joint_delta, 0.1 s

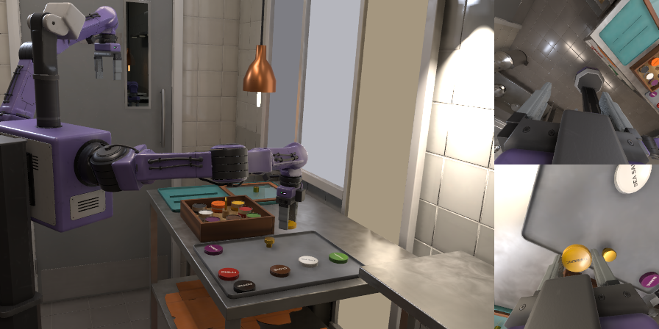R joints 111 68 61 78 69 99 -120, 533 -492 67, 0 1 -100, -99 -12 -1, 54. L joints 160 5 -4 50 52 -141 48, 498 309 472, 0 0 -100, 0 -100 0, 94. Torso joints 764. Base. Camera -670 -1158 561, 80 55 -22, 57 -82 4

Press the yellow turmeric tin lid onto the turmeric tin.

R514430511507507532551491 L499500500499501499500500 B500500500
